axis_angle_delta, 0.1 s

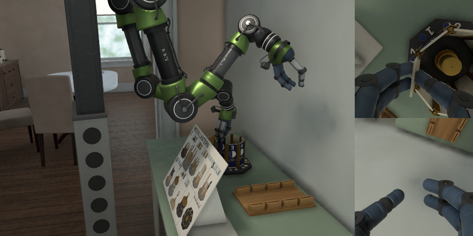R 541 -343 480, 48 -13 -87, -20 95 -25, 24, tips 0 -21 145, 12 20 147, -12 20 147. L 461 44 169, -19 3 -98, 83 53 -15, 0, tips 0 8 145, 12 -7 146, -12 -7 146. Base. Camera -138 -1228 682, 28 92 -29, 95 -30 -2

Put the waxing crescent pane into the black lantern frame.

right position: 0.0 0.0 0.0; thumb: 0.0 -0.1 0.0; index: 0.0 0.0 0.0; middle: 0.0 0.0 0.0
left position: 0.0 0.0 -3.1; rotation: -0.50 -0.87 0.08 0.4; thumb: 0.0 -1.2 -0.5; index: 0.0 1.1 -0.5; middle: 0.0 1.1 -0.5
base: 0.0 0.0 0.0
